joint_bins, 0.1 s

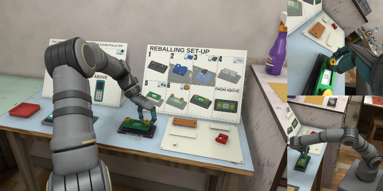R joints -50 37 -30 88 -16 76 121, 472 108 43, 0 0 -100, -3 -100 0, 16, tips 7 24 104, 20 52 105, 6 53 105. Torso joints 428. Base. Camera -111 -244 504, 75 47 -46, 53 -85 -1

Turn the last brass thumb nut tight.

128 128 128 128 129 128 129 2 129 128 128 128 128 128 128 128 128 128 128 128 128
